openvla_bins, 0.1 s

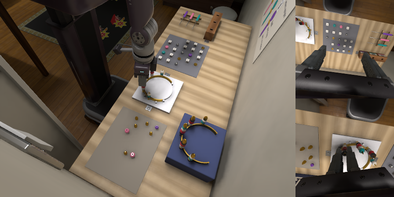R -19 -67 681, -4 54 84, 10 -84 54, 15. L 149 -410 668, -3 54 84, 45 -75 50, 94. Base. Camera 1398, 3 -54 -84

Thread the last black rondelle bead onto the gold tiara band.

127 130 130 128 128 128 81 128 128 128 128 128 128 255 128 128 128
